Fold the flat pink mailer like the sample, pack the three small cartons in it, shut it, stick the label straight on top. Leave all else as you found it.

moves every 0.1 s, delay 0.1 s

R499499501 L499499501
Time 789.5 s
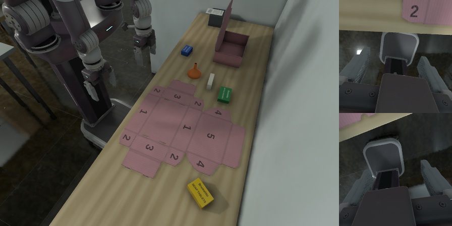C553 R430648388500600500448500415094e416522396 L471645440499600501448500415094e454524461

B502497502
B509488506
B518476512
R500501496 L500500496 B526466518
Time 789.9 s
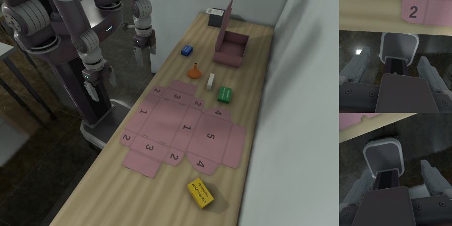C553 R431647385500600499450499414094e418522390 L472645437499600500449500414094e454524456

B532458522
B536453525
B537452526
B535455524
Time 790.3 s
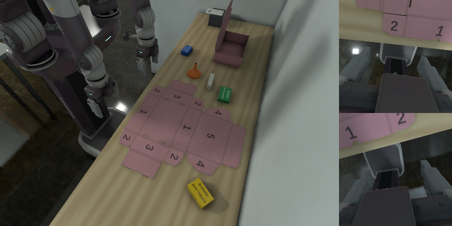C553 R440648362500600500456500410094e426522369 L477645417499600501456501410094e458524437

B531459521
B524468517
B517478512
B508490506
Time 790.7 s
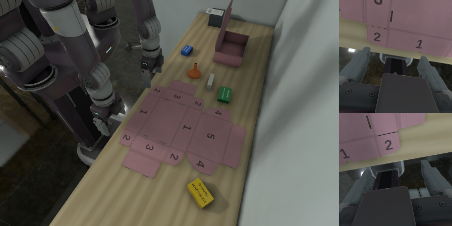C553 R448648346500600501461500408094e433522353 L481645403499600501460501408094e461524423

hold
hold
hold
hold
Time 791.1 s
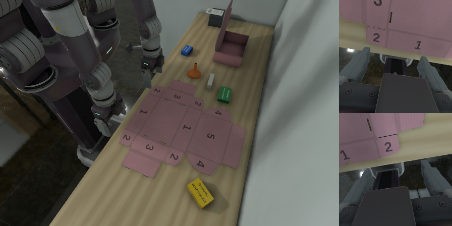C553 R448648348500600500461500408094e433522353 L481645405499600501461500408094e461524422

hold
hold
hold
hold
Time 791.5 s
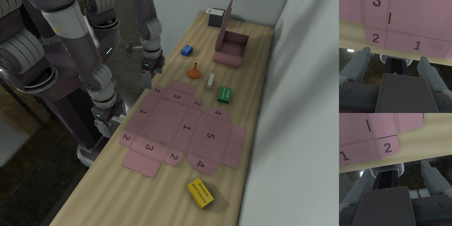C553 R448648347500600500461500408094e433522352 L481645404499600501461500408094e461524422

R500508495500500500475 L505510517500500500475
R501517489500500500460 L511521532500500500460
R502521486500500500460 L513525539500500500460
R502520486499500500462 L513525539500500499463
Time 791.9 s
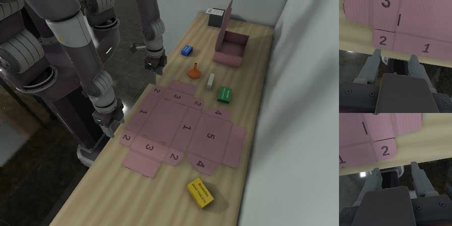C553 R448654343499600501461500408049e437528348 L485653414499600500461500408046e468528426

R501520486499500499500 L512524539
R500522487499500499480 L511525540500500499482
R500526488 L510530536
R501531490 L508534530
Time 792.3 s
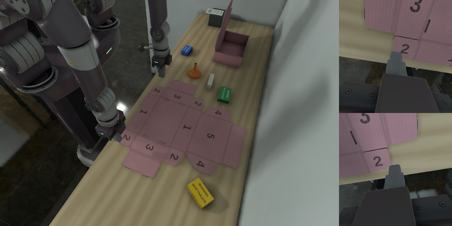C553 R449664337500600500461500408000e442538341 L490664430500600500461500408000e481538433

R501533495 L503535517
R500532500 L500533505
R498524502 L498524499
R498515502 L498515499
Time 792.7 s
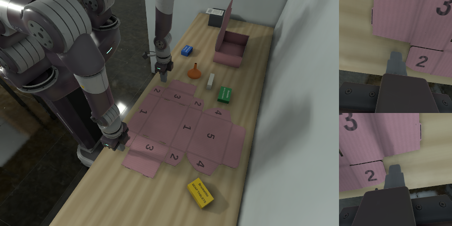C553 R449678336500600500461500408000e447550338 L490678434499600500461500408000e487550435

R499510501 L499510500
R500508500 L499508501
R500504500 L500505501
hold
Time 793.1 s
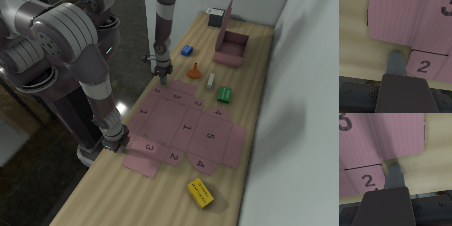C553 R449680337500600500461500408000e448553338 L490680434500600500461500408000e489553434

hold
R503503508 L496503492
R505501516 L493502485500500499500
R504500514 L494501487
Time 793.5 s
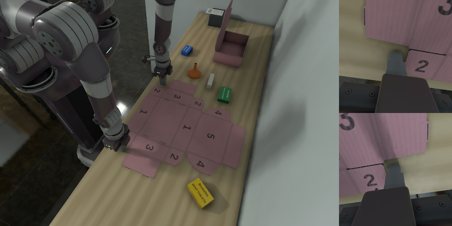C553 R450680340500600499461499408000e449553341 L489680431500600500461500408000e487553431

R502499506 L497499494
R501494502 L498495496
R501488502 L498489496
R501483505 L497484495
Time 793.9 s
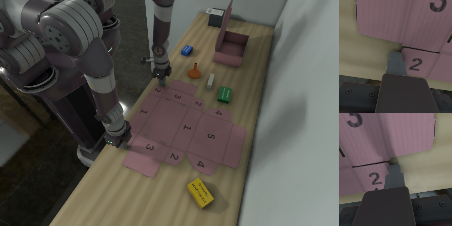C553 R450678340499600498461498408000e449551343 L489679430500600501461501408000e486551430

R502483507 L496483494
R502485507 L496485494
R502491505 L497491496
R499502497 L501502504
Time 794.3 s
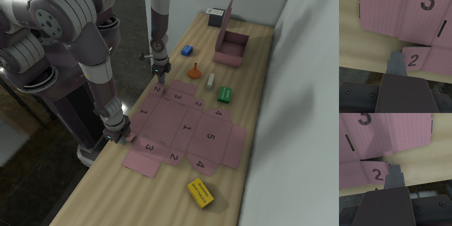C553 R451672342500600499461499408000e448545345 L488673428501600501461501408000e483545429

R496512489 L504513511
R497517489 L504518510
R498518496 L502518504
R500511503 L498511497
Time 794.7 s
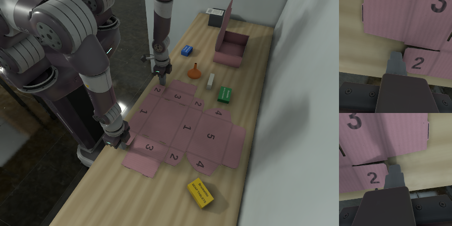C553 R450679339500600500461499408000e448552340 L489680431500600500461500408000e487552432

R502502507 L496502494
R502491507 L496492494
R501484506 L496484495
R502480509 L495480492
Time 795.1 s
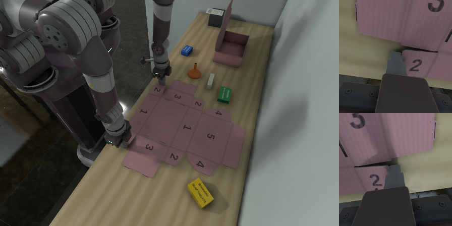C553 R451677341500600499461499408000e448550343 L488677429500600500461500408000e485550430

R505478515 L493478486
R509479524501500500500 L490479477
R512483532e489486533 L486483469e485484475
R515493539e491497538 L483493461e485493467
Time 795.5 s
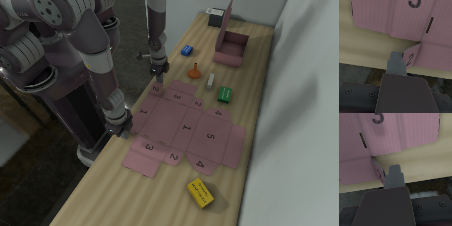C553 R454669350500600500460500408000e447542352 L484669421500600501460501408000e479542423

R519497540e496501538 L483498458e484499465
R516508536e498502521 L484509464499500500500e489509467
R512518529e511519523 L488518472e493518474
R507524520 L492522482e498523481
